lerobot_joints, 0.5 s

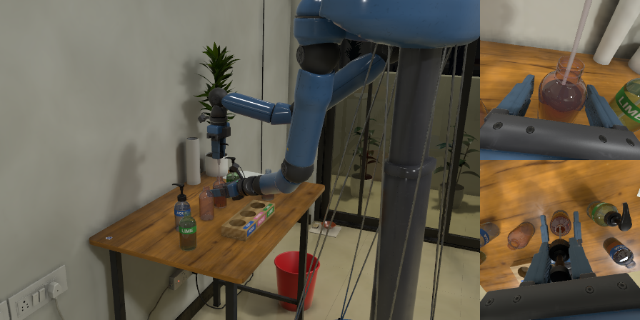R joints -28 44 60 0 -103 -165, 605 63 968, 0 0 -100, 22 -98 0, 30. L joints -29 9 58 -92 -35 -75, 618 65 817, 95 13 -30, 14 -99 0, 78. Torso joints 727. Base. Camera -628 1340 1500, 63 -72 -30, -75 -66 1
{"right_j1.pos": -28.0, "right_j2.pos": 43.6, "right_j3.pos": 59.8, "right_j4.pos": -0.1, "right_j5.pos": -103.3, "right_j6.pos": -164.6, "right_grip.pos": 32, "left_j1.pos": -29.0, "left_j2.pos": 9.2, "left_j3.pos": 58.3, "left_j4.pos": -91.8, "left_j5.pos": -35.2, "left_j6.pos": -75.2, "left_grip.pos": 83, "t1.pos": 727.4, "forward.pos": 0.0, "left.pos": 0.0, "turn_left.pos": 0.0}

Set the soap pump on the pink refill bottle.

{"right_j1.pos": -28.1, "right_j2.pos": 42.7, "right_j3.pos": 52.1, "right_j4.pos": -0.1, "right_j5.pos": -94.8, "right_j6.pos": -164.5, "right_grip.pos": 0, "left_j1.pos": -28.9, "left_j2.pos": 9.2, "left_j3.pos": 58.4, "left_j4.pos": -91.8, "left_j5.pos": -35.1, "left_j6.pos": -75.3, "left_grip.pos": 54, "t1.pos": 727.4, "forward.pos": 0.0, "left.pos": 0.1, "turn_left.pos": 0.0}
